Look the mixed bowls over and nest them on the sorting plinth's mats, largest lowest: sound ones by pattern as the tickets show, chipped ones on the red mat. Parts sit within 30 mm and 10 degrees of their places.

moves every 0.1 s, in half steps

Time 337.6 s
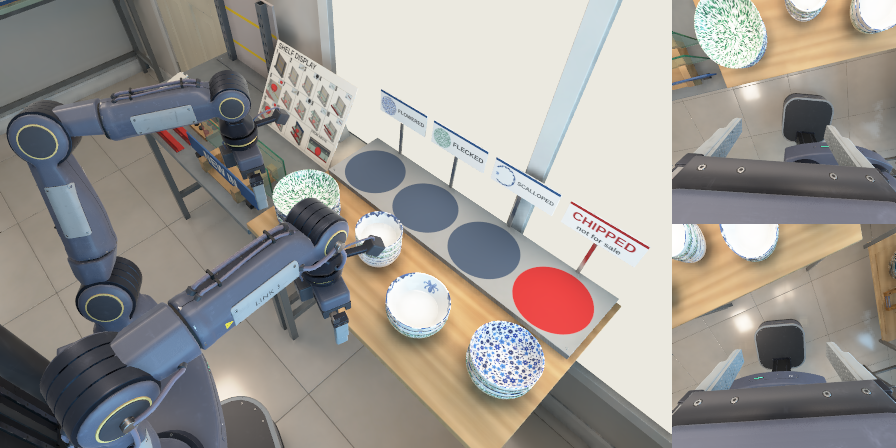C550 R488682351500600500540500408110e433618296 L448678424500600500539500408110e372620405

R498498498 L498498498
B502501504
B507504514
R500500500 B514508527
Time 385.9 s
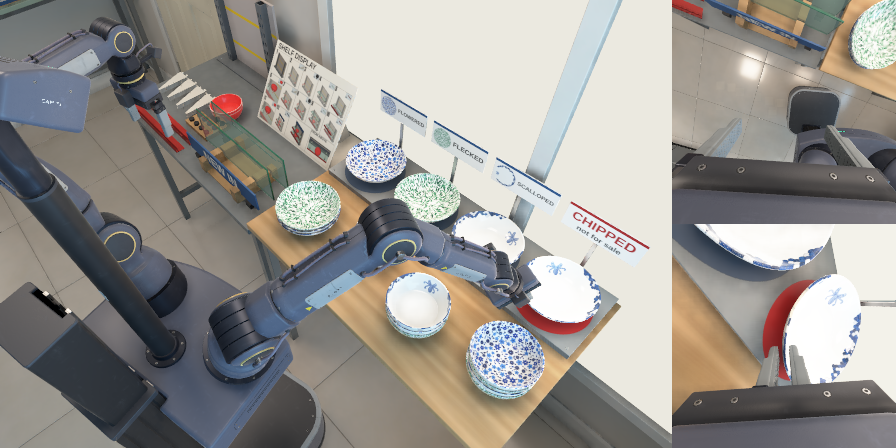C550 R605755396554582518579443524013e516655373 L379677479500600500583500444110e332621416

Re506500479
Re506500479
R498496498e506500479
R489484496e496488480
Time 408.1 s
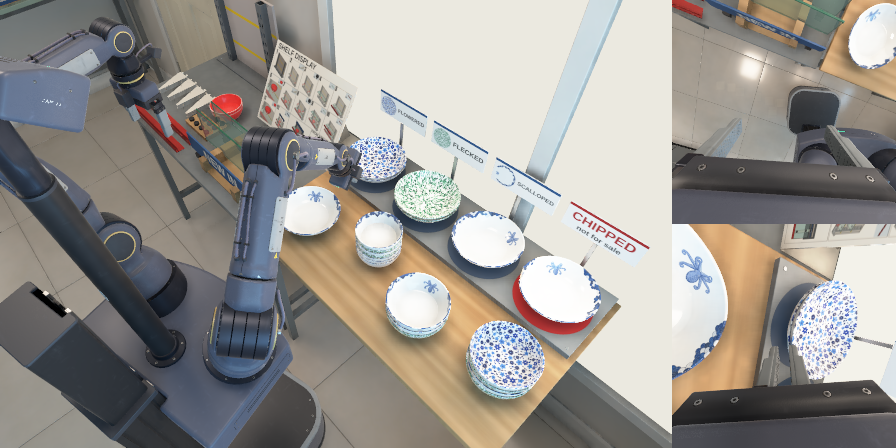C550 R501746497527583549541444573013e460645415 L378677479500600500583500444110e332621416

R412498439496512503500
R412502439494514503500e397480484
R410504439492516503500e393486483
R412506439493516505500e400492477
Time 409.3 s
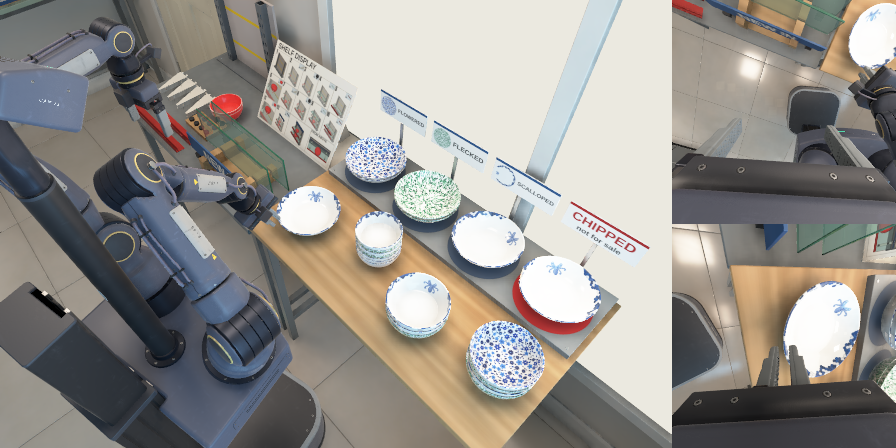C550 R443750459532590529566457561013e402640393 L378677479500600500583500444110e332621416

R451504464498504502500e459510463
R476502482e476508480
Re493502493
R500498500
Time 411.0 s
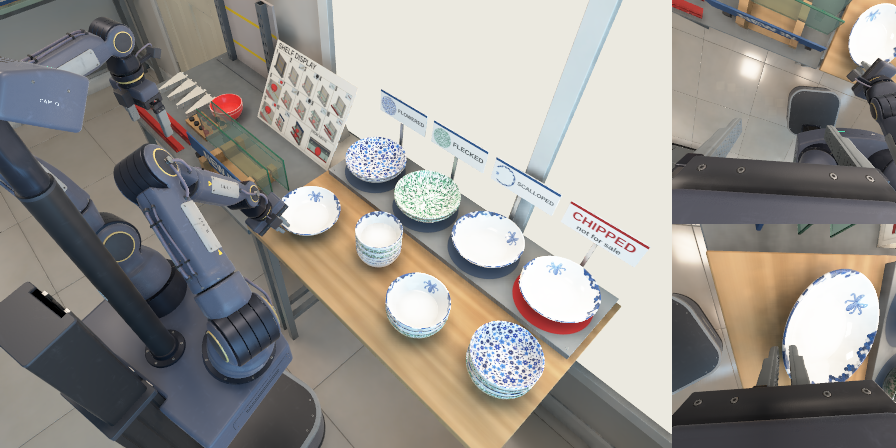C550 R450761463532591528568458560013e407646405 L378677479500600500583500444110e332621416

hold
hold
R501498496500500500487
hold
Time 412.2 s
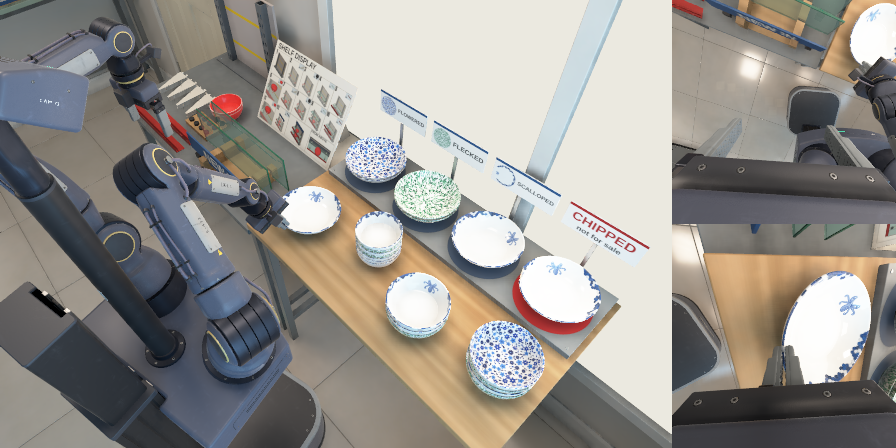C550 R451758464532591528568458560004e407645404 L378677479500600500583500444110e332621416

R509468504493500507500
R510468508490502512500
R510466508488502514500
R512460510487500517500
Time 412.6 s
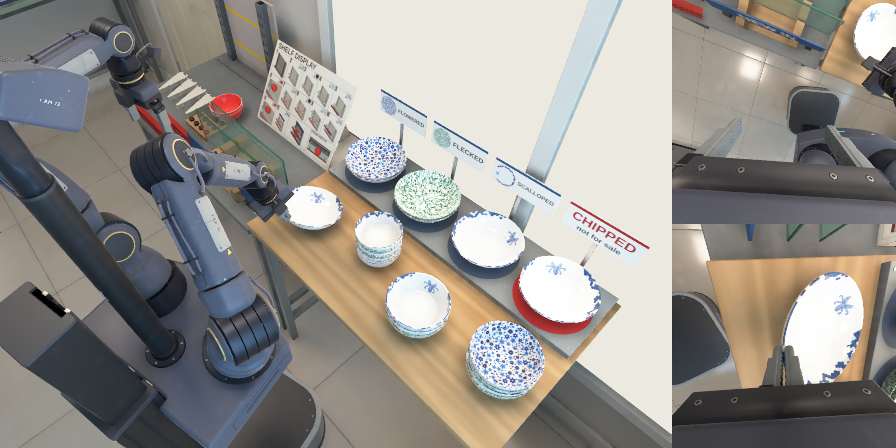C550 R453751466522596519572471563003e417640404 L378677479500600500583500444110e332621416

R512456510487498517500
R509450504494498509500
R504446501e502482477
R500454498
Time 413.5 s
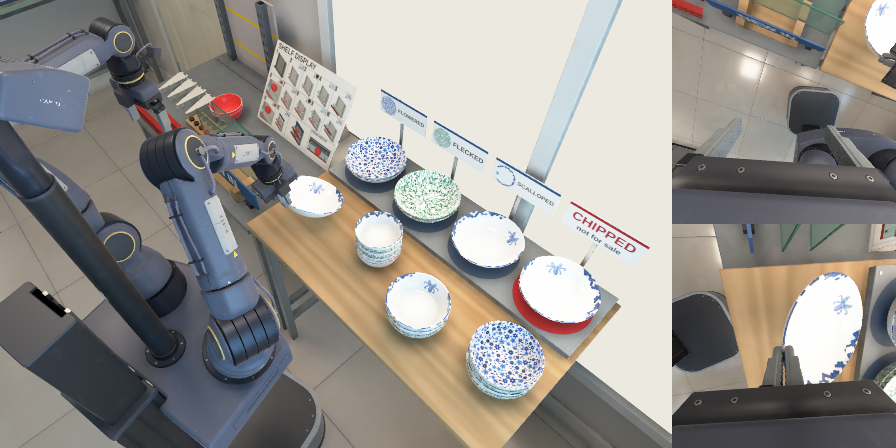C550 R454738467516598514574479565003e424633400 L378677479500600500583500444110e332621416

R502478498
R506456497
R517436493
R534426488
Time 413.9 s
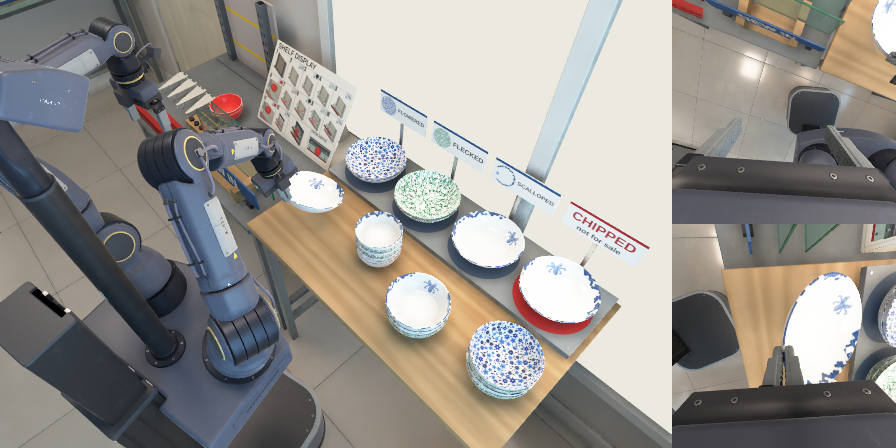C550 R456731466516598514574479564003e426630396 L378677479500600500583500444110e332621416

R563428480
R586442472e542476474
R600462468
R604478467
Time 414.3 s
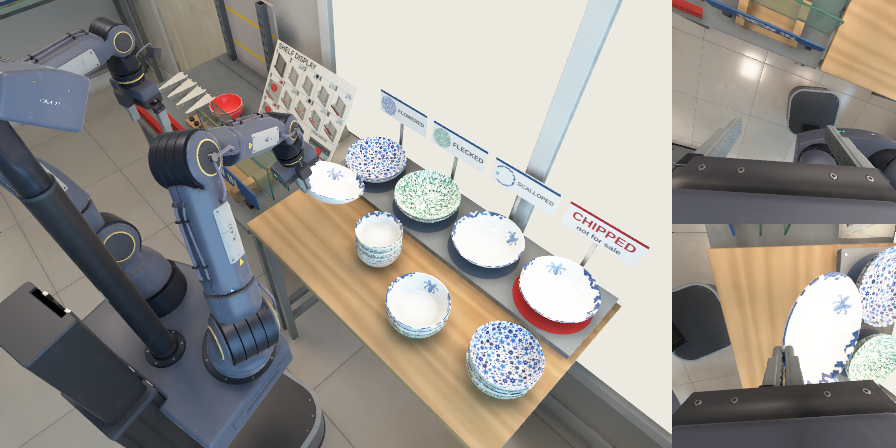C550 R473719461515598514574479565003e436624390 L378677479500600500583500444110e332621416

R608490466
R608496466
R609498464e553500502
R607498464
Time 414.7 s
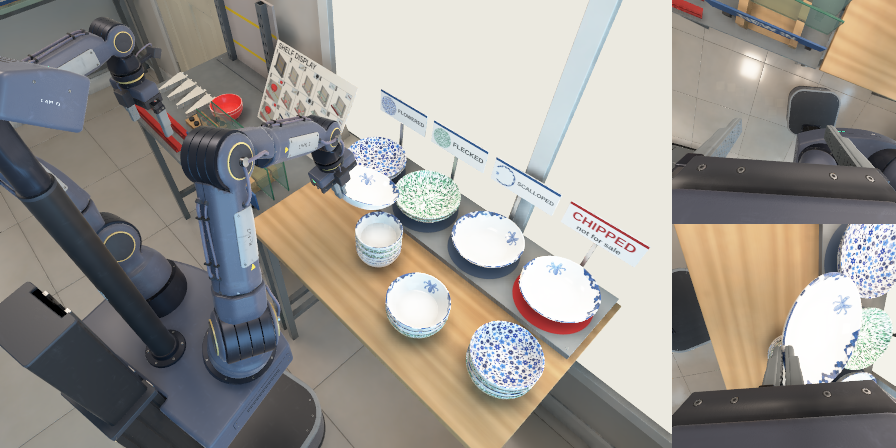C550 R496718454515598514573480565003e449623389 L378677479500600500583500444110e332621416

R610498466
R608498466
R606498467
R609498464e556516508
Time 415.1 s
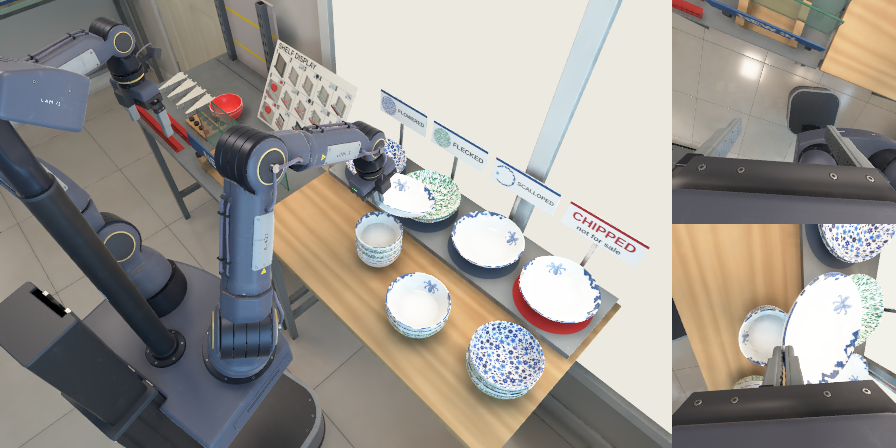C550 R517719448515598514573479565003e462625389 L379677479500600500583500444110e332621416

R609498464
R606498467
R608498466
R608500466
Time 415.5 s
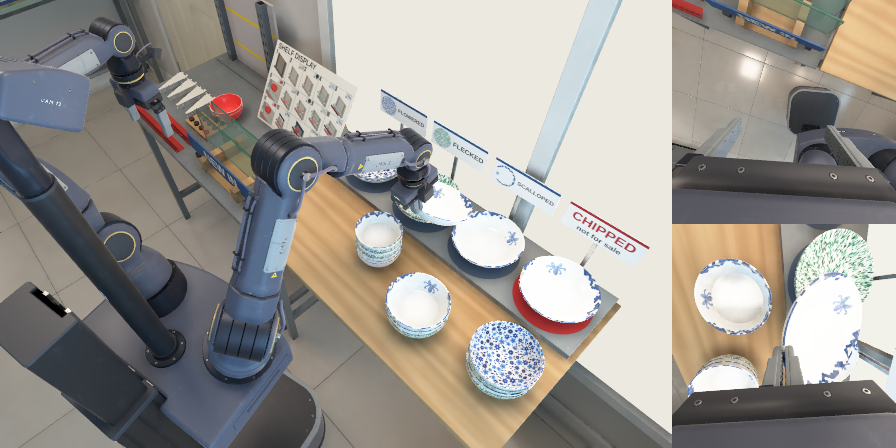C550 R543719440515598514573480565003e476629390 L379677479500600500583500444110e332621416

R610504466
R608510466e566546514
R602522467
R594536469
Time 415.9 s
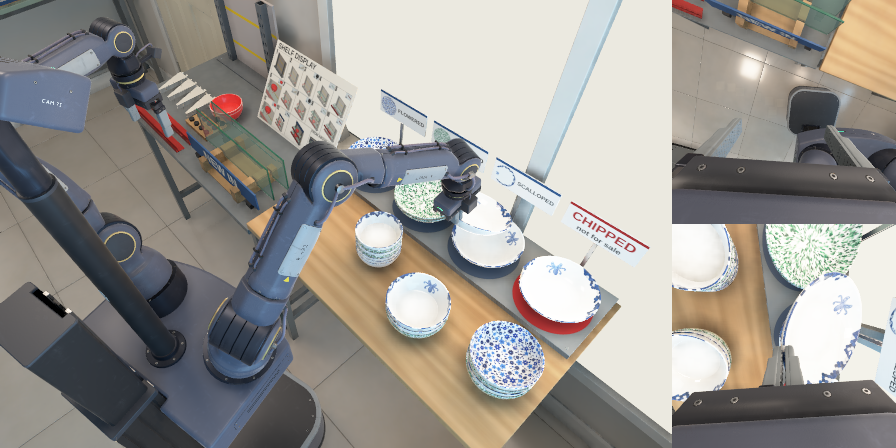C550 R564722433515598514573480565003e491639392 L379677479500600500583500444110e332621416

R565558476505502493500
R534578484510502488500
R504576491517500481500
R490560492520500476500
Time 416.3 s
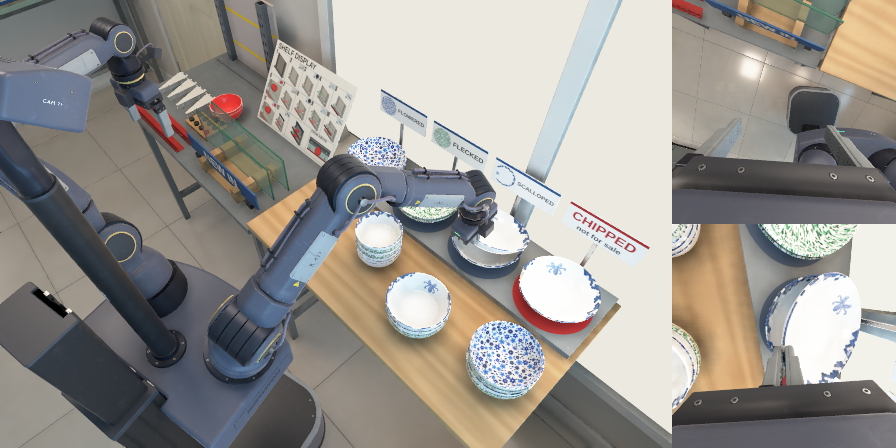C550 R576738429522596519572471563004e498645391 L379677479500600500583500444110e332621416

R486548492522500476500
R489540494518500478500
R491530497515500481500
R494524499514500485500
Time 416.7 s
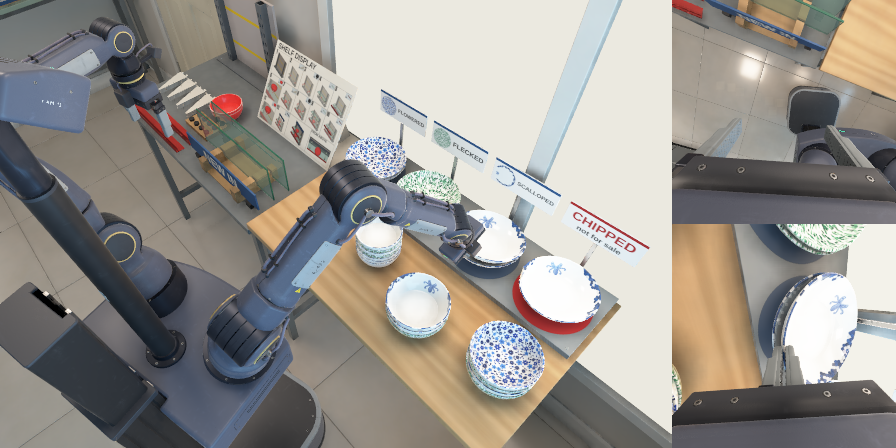C550 R574748427537588531566452558004e501643385 L379677479500600500583500444110e332621416

R496516499510500490500
R497510496509500492500
R496504499505500493500
R498502498502500498510
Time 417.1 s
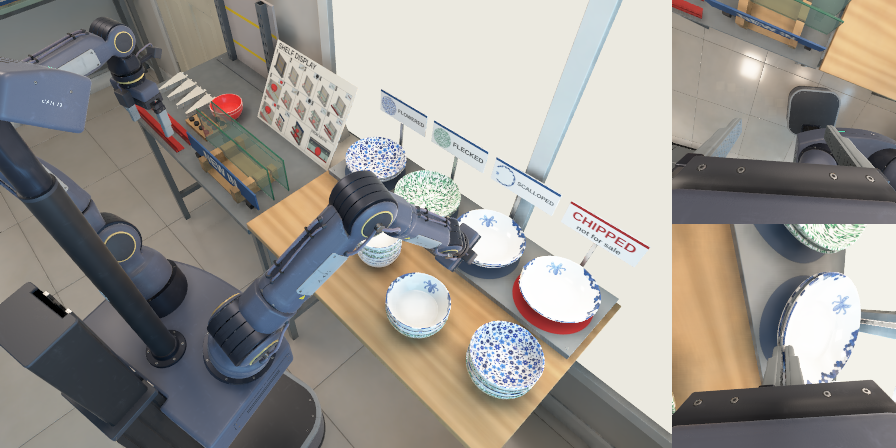C550 R574752427541584536563445555004e504644379 L379677479500600500583500444110e332621416

R498498500502500500509
hold
R498496500
hold
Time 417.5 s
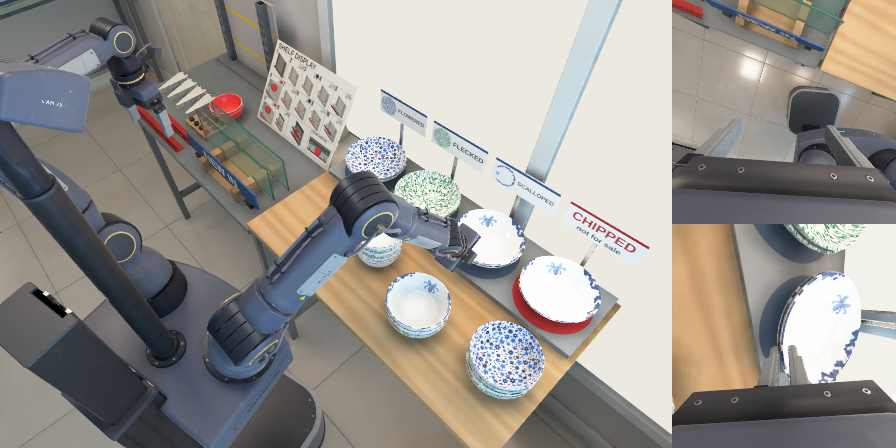C550 R574752427541584536563445555013e505644379 L379677479500600500583500444110e332621416

hold
hold
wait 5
R498498500
hold
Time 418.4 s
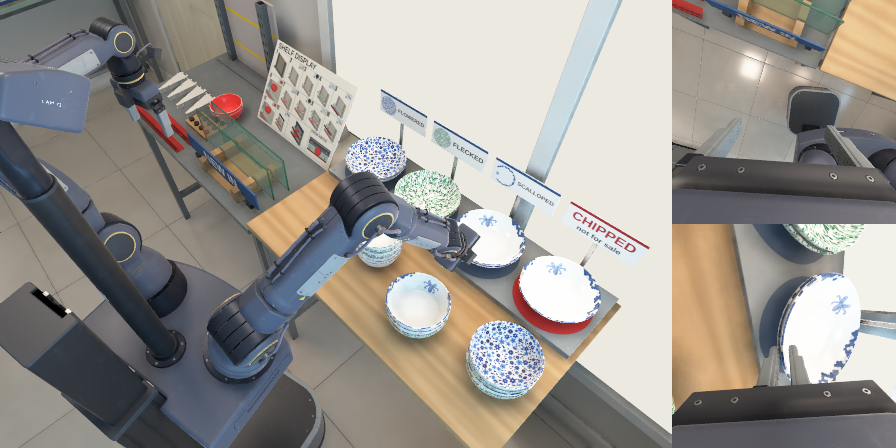C550 R574752427542583536563445555013e505644379 L379677479500600500583500444110e332621416

hold
hold
R490482492
R478464482
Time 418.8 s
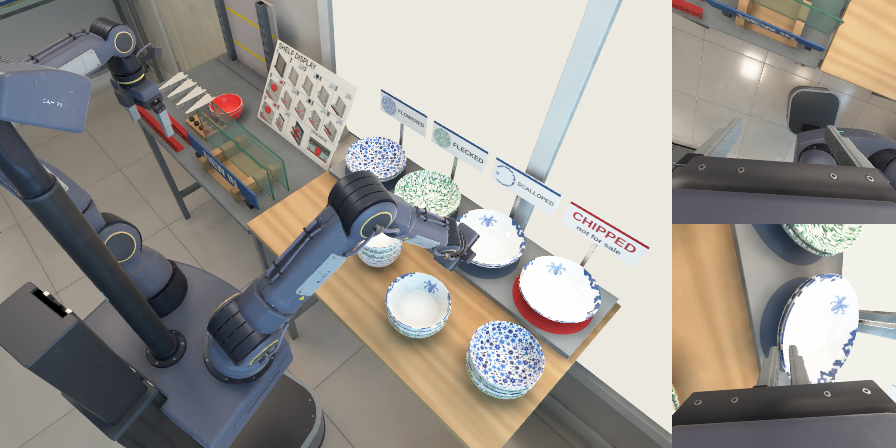C550 R573749427542583536563445555013e504643378 L379677479500600500583500444110e332621416

R461450466496500503500
R445448453495500505500
R428456442494500509500e437444477
R416472432490500512500e437450479
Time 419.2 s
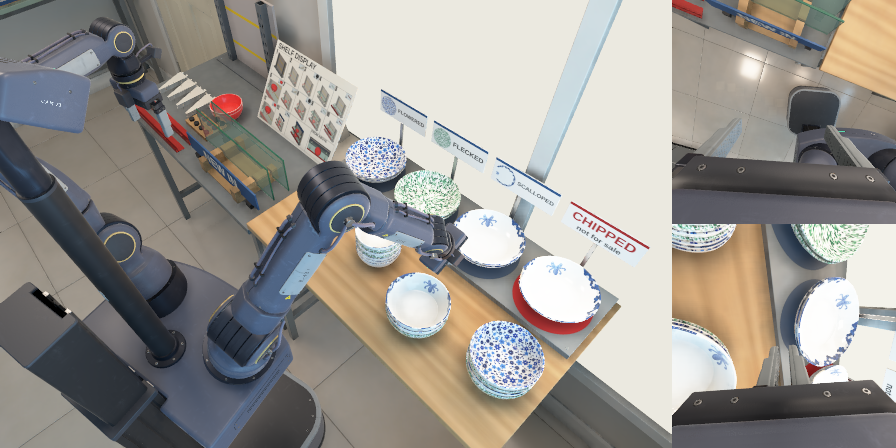C550 R560740416538587533565450557013e493632373 L379677479500600500583500444110e332621416

R412486431488500512500
R410492429486500515500
R407496425485500517500
R409498427487500517500
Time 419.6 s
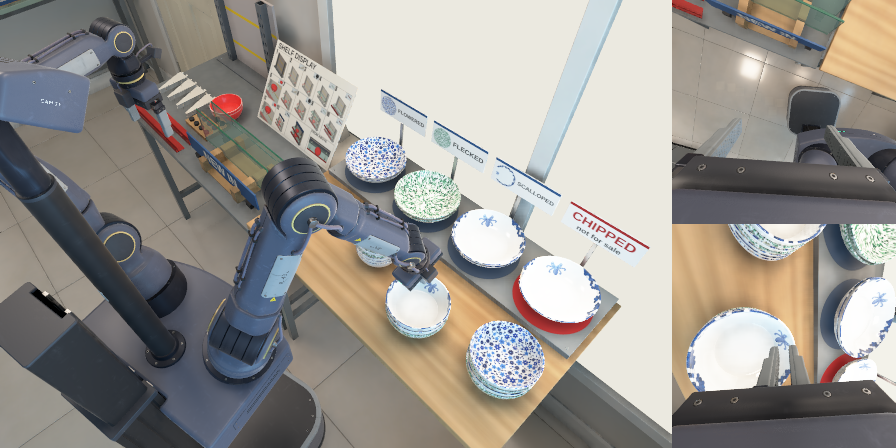C550 R540738401528593524570463561013e481623366 L379677479500600500583500444110e332621416

R409500427486500515500
R412500429486500515500
R412500429486500515500e454482458
R416500432488500512500e459486440
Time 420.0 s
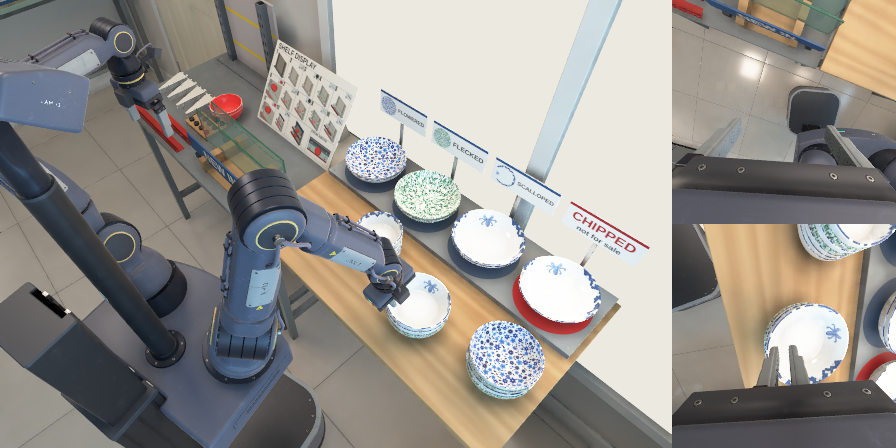C550 R522738386519597516573475564013e471618356 L379677479500600500583500444110e332621416

R431500445491500508500e469492443
R445500455493500507500e471492465
R469500473e478494490
hold
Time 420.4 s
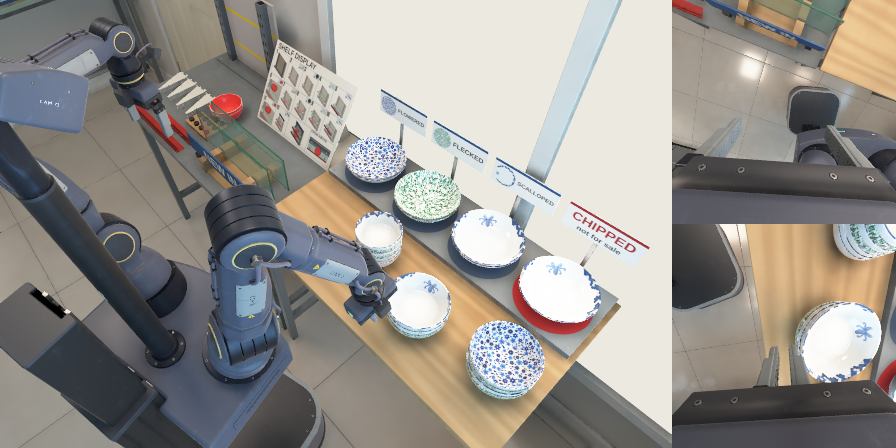C550 R512738379515598513574480565013e465617348 L378677479500600500583500444110e332621416

hold
hold
hold
hold
R518498499
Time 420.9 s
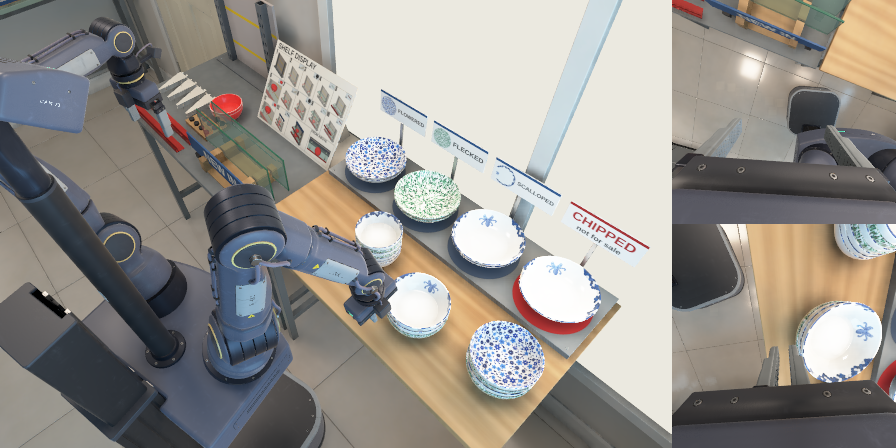C550 R513738378515598512574481565013e465617348 L378677479500600500583500444110e332621416

R536500499
R541506501
R535514504
R529518505
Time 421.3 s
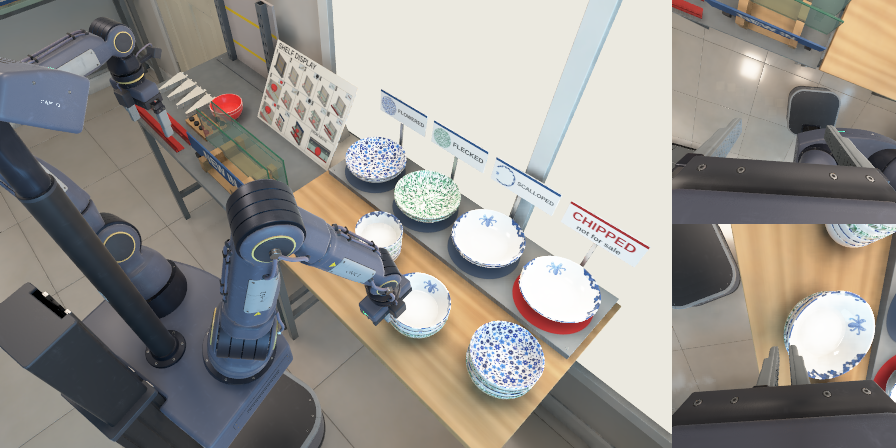C550 R521740379514598512574481565013e471618351 L379677479500600500583500444110e332621416

R523526504
R515534503
R509536503
R504528501
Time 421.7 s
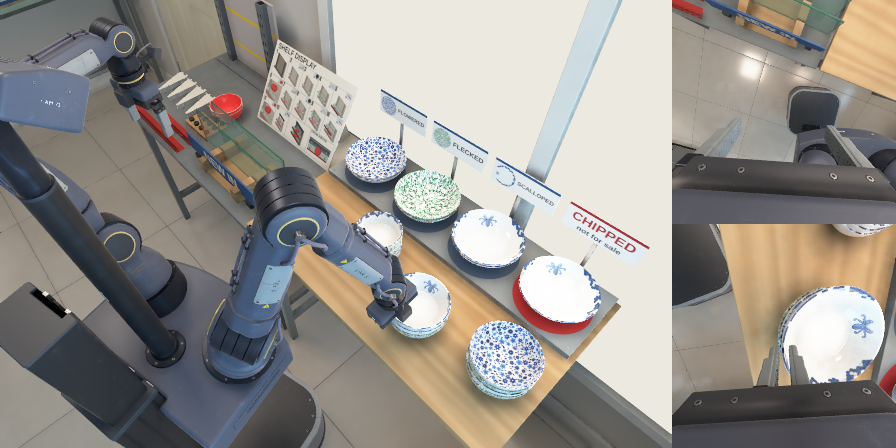C550 R524747380514598512574481565013e478621360 L379677479500600500583500444110e332621416

R502516500
R500508498
hold
hold
R498498500500500500488
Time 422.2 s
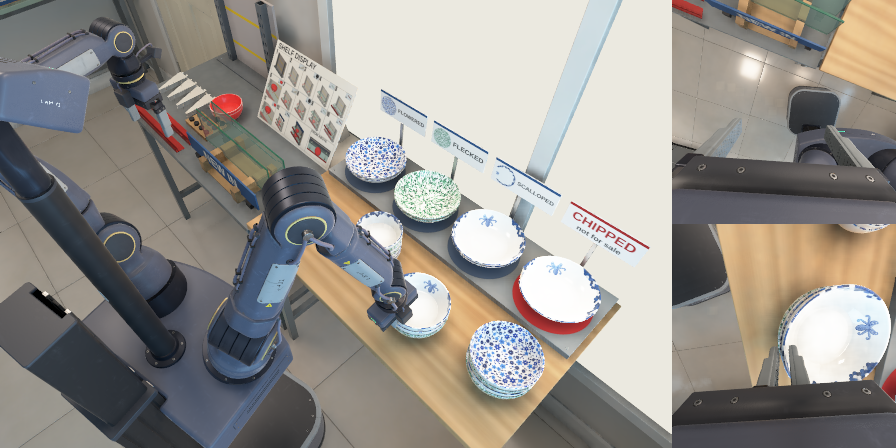C550 R524749380515598512574481565013e481623361 L379677479500600500583500444110e332621416

hold
hold
R500500498
hold
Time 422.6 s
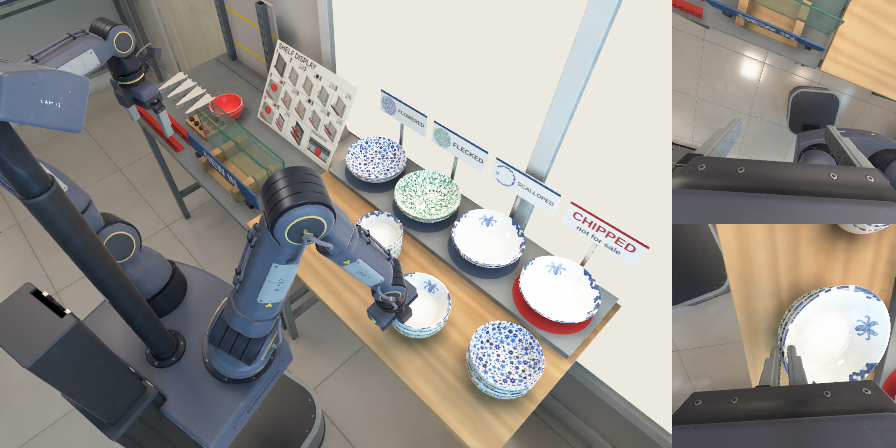C550 R524749380514598512574481565004e481623361 L379677479500600500583500444110e332621416

hold
hold
R498492498502500500500
R498480498506500497500
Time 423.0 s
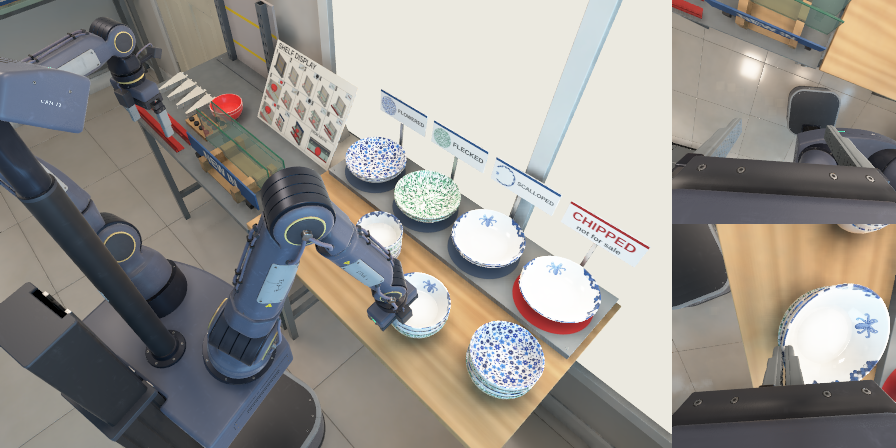C550 R524749380514598513574481564003e481622361 L379677479500600500583500444110e332621416

R500458500505498495500
R500440500503500495500
R500434500503500495500e451482444
R500440500e464490435
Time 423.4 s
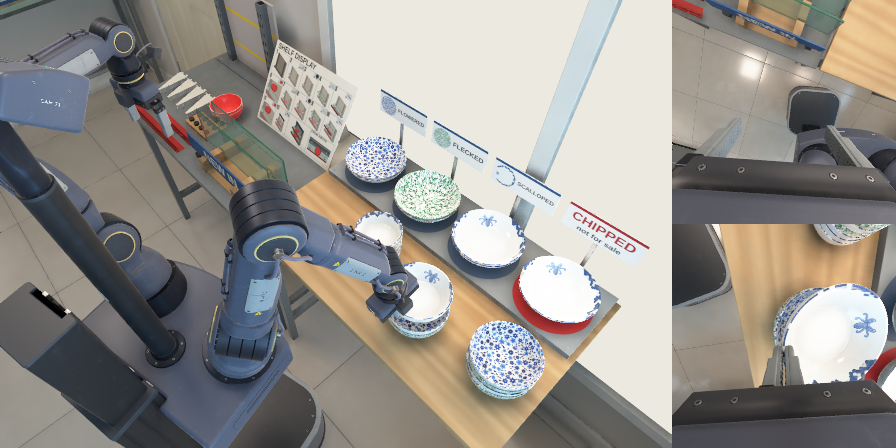C550 R524737380517598514573478565003e472619351 L379677479500600500583500444110e332621416

R500462500e482498448
Re497502472
R500496498
hold
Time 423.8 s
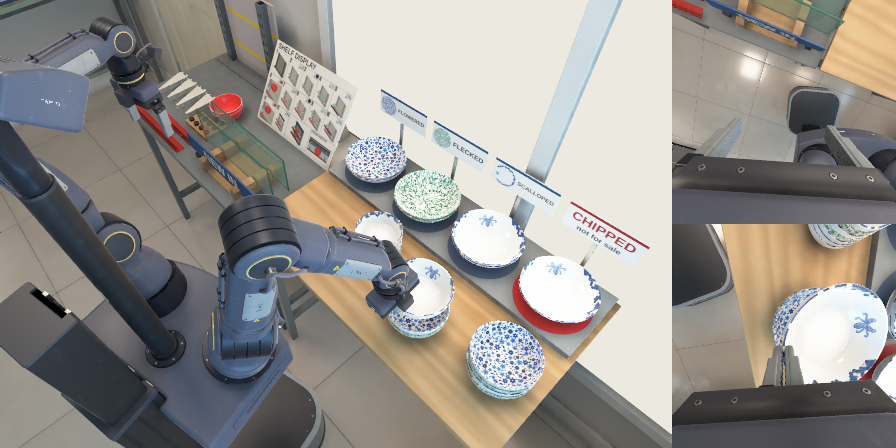C550 R524733380516598514573478564003e470618344 L379677479500600500583500444110e332621416

R500498500
hold
hold
R510498508
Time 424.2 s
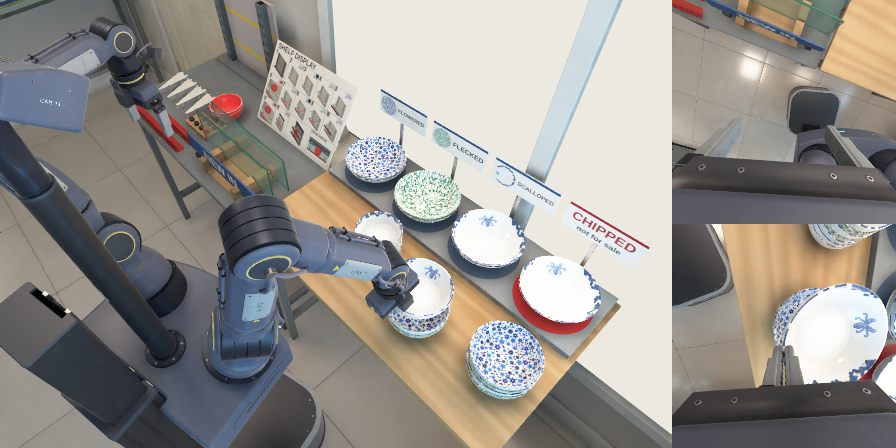C550 R524734380516598514573478565003e470618344 L379677479500600500583500444110e332621416

R524496522
R543496537
R558496552
R566496563
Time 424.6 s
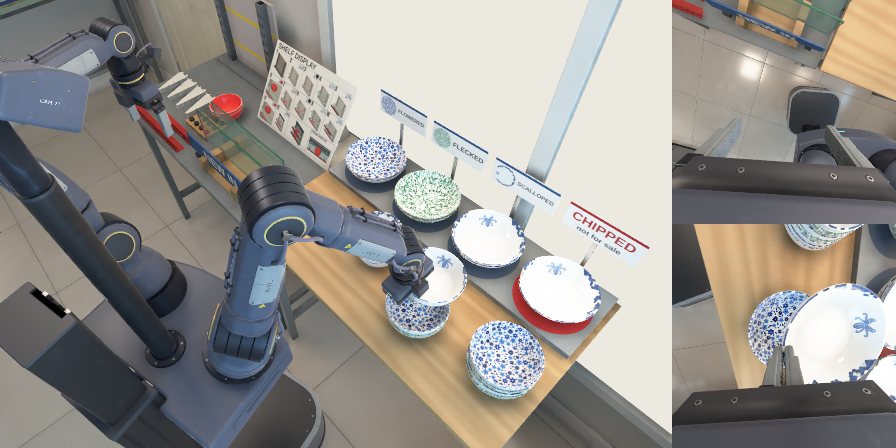C550 R535734390516598514573479565003e474619358 L379677479500600500583500444110e332621416

R571494568
R576492572
R574492570e535536571
R574492570
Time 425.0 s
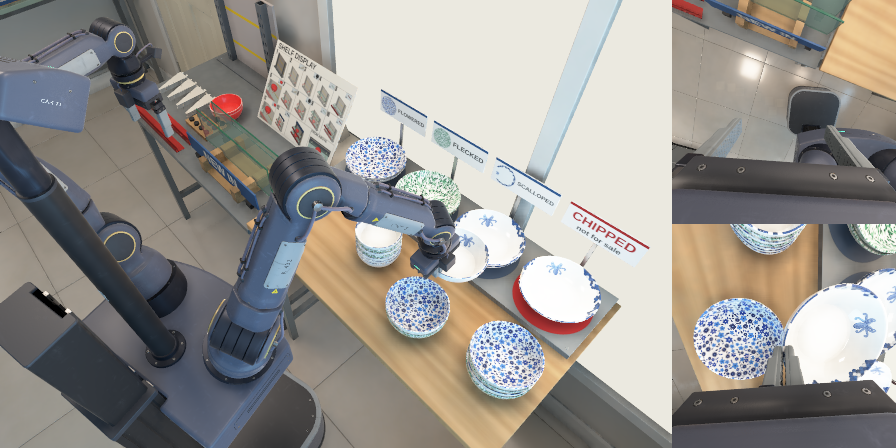C550 R551733405516598514573479565003e482626375 L379677479500600500583500444110e332621416

R574492570
R575496568
R573502568
R571510566
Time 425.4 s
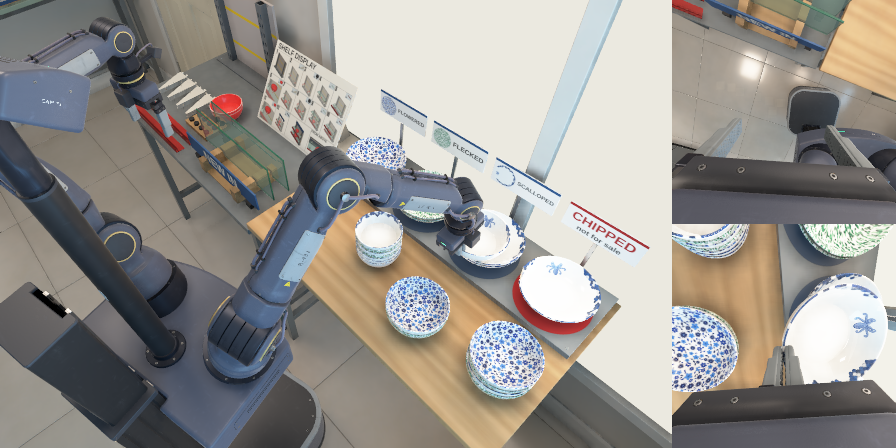C550 R567734420516598514573479565003e492637387 L379677479500600500583500444110e332621416

R566520563e544570551
R554532549
R536542532
R519538513
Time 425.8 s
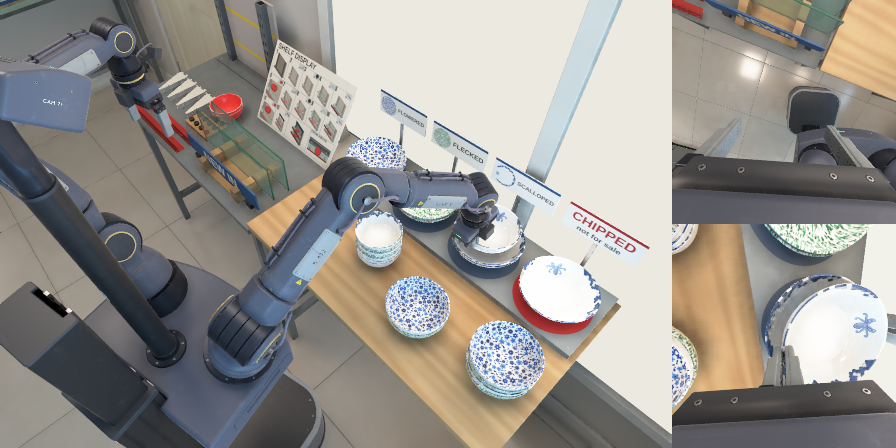C550 R577743430516598514573479565003e500651396 L379677479500600500583500444110e332621416

R505528503
R500516500
R500506498502502498510
R500502500500500500500
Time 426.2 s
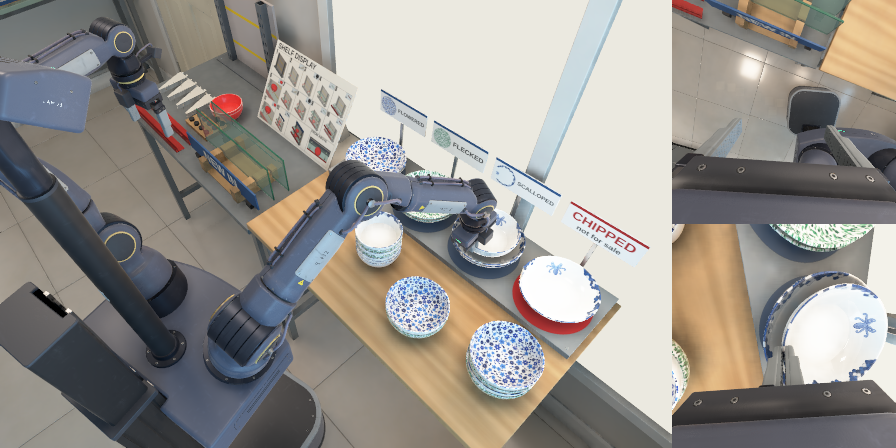C550 R577747430516598514574478564003e502654397 L379677479500600500583500444110e332621416

hold
hold
hold
hold
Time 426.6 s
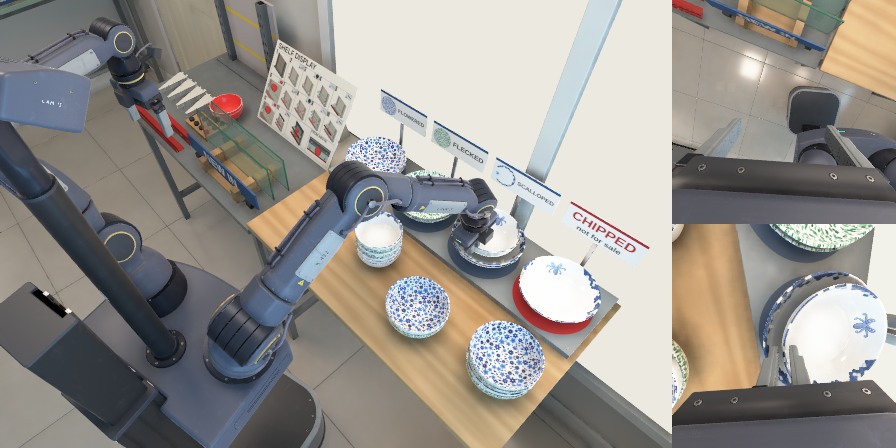C550 R577747430516598514573478565013e502654397 L379677479500600500583500444110e332621416

R495478495
R486458488
R462458468
R438476448
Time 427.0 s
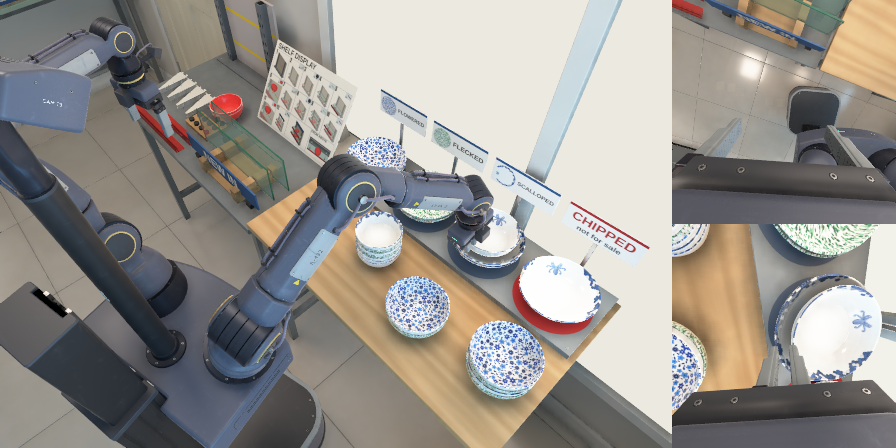C550 R574741427516598515573478565013e499648394 L379677479500600500583500444110e332621416

R426488438e453436468
R421496435
R419502435
R419504433498502502500
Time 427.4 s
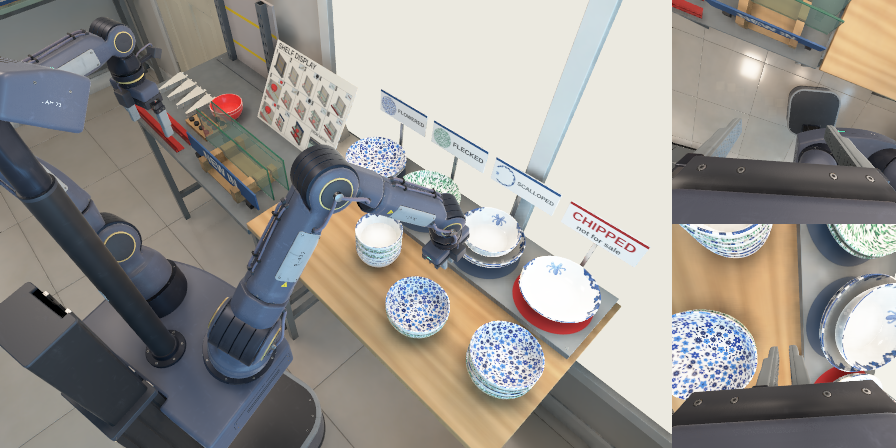C550 R555740412517598515573478564013e489634385 L379677479500600500583500444110e332621416

R416504432
R419504435
R417504434e463464454
R419504435498500502500e463468454
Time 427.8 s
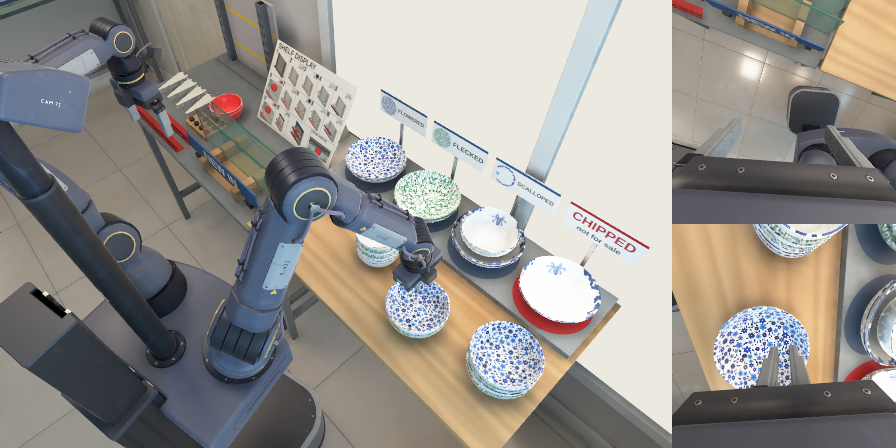C550 R537741398516598514574479564013e481625374 L379677479500600500583500444110e332621416

R419504435
R419506433
R421504433498500500500
R426504438
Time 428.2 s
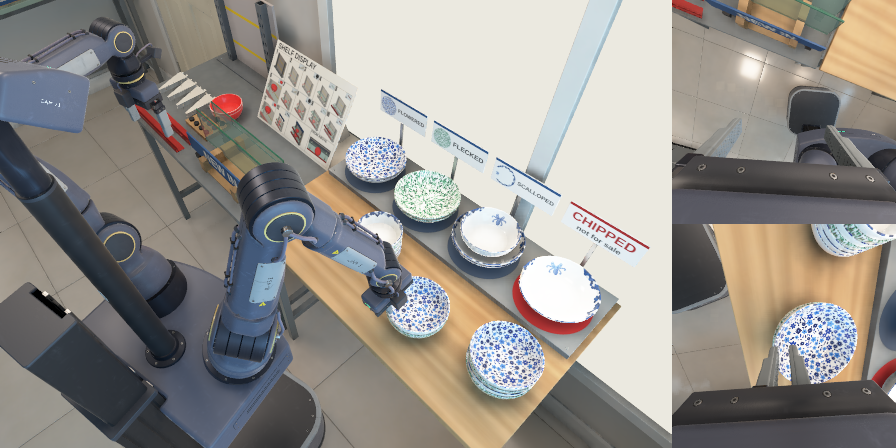C550 R520742384516598514574479564013e473619360 L379677479500600500583500444110e332621416

R438504450498500502500
R455502464e478492469
R476500480e486496488
hold
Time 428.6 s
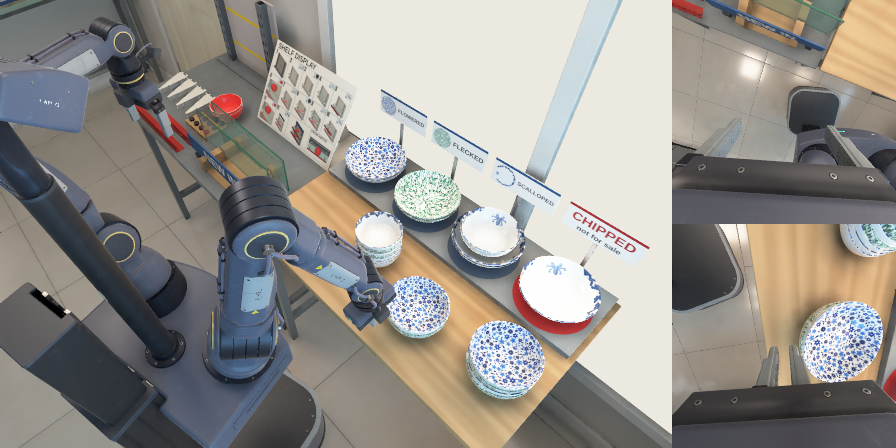C550 R512743378515598513574480564013e469618352 L378677479500600500583500444110e332621416

hold
hold
hold
R518500501
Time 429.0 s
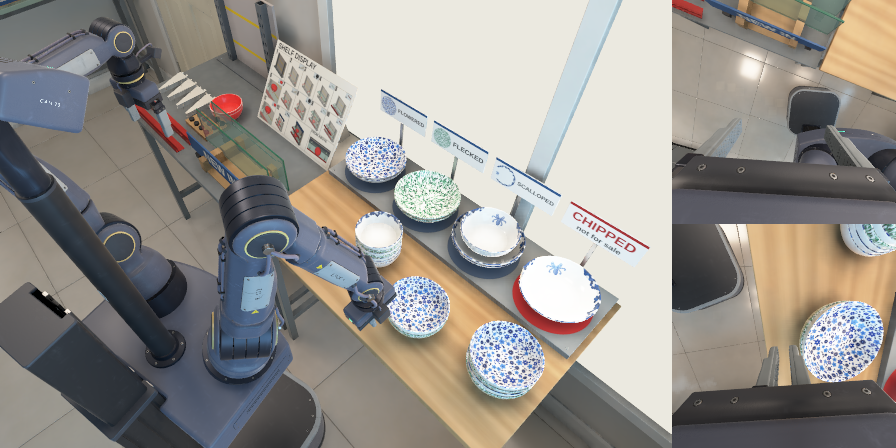C550 R512743378515598513574481564013e469618352 L379677479500600500583500444110e332621416

R539500503
R550512505
R550524507498498500500
R536536506
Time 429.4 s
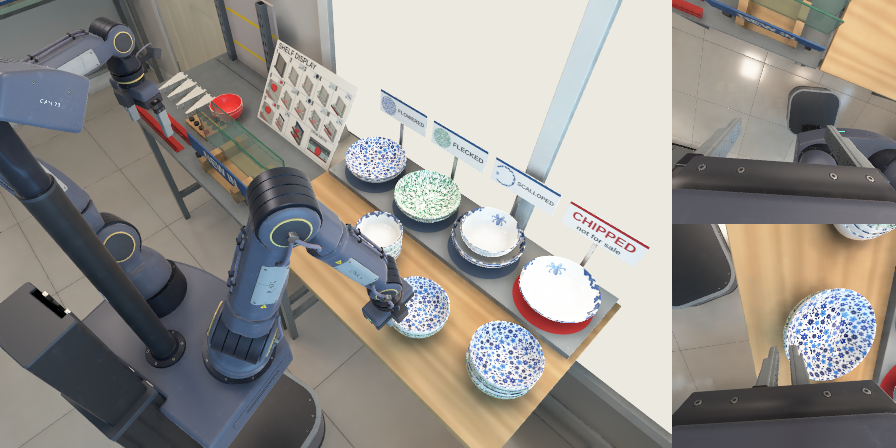C550 R523747380514598512574482565013e476620359 L379677479500600500583500444110e332621416

R517540505
R506534501
R502522500
R500512500
